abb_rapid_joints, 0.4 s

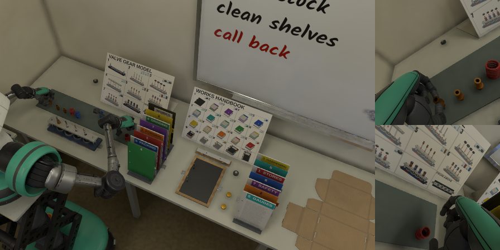R joints 36 41 -47 100 19 -73 59, 539 -202 99, 1 1 -100, 97 -23 1, 31, tips 16 15 108, 16 79 108, 7 43 74, -10 40 66, -21 39 59. L joints 14 47 -23 93 39 -45 25, 526 310 46, 5 -14 -99, -100 -3 -5, 2, tips 18 -33 107, 18 -57 108, 6 -43 66, -9 -40 59, -21 -40 53. Torso joints 297. Base. Camera -273 -937 1576, 54 25 -80, 46 -89 3
T_ROB_R: MoveAbsJ [35.9,40.7,-47.0,100.4,18.8,-72.9,59.0], vmax, fine, tool0;
T_ROB_R: g_MoveTo 31.4;
T_ROB_R: Set_thumb [15.7,14.8,107.8];
T_ROB_R: Set_index [15.7,79.2,107.9];
T_ROB_R: Set_middle [6.6,43.3,74.1];
T_ROB_R: Set_ring [-9.6,40.5,65.7];
T_ROB_R: Set_little [-21.2,39.0,59.4];
T_ROB_L: MoveAbsJ [14.3,46.8,-22.7,92.7,39.3,-45.4,25.0], vmax, fine, tool0;
T_ROB_L: g_MoveTo 1.9;
T_ROB_L: Set_thumb [18.3,-33.2,106.6];
T_ROB_L: Set_index [18.5,-56.7,108.0];
T_ROB_L: Set_middle [6.5,-43.4,65.8];
T_ROB_L: Set_ring [-9.4,-40.4,58.6];
T_ROB_L: Set_little [-21.0,-39.7,53.1];
Set_torso [297.3];
Set_base [0.0,0.0,0.0];

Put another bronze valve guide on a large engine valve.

T_ROB_R: Set_thumb [15.5,14.8,107.9];
T_ROB_R: Set_index [15.2,79.2,107.9];
T_ROB_R: Set_middle [6.6,43.3,74.2];
T_ROB_R: Set_ring [-9.6,40.5,65.8];
T_ROB_R: Set_little [-21.0,39.0,59.4];
T_ROB_L: MoveAbsJ [13.2,49.5,-23.1,105.2,41.1,-51.2,25.3], vmax, fine, tool0;
T_ROB_L: g_MoveTo 0.0;
T_ROB_L: Set_thumb [18.0,-36.2,104.8];
T_ROB_L: Set_index [18.9,-52.1,106.0];
T_ROB_L: Set_middle [6.5,-44.4,62.8];
T_ROB_L: Set_ring [-10.4,-42.0,56.7];
T_ROB_L: Set_little [-21.0,-40.8,51.6];
Set_base [0.1,0.2,0.0];
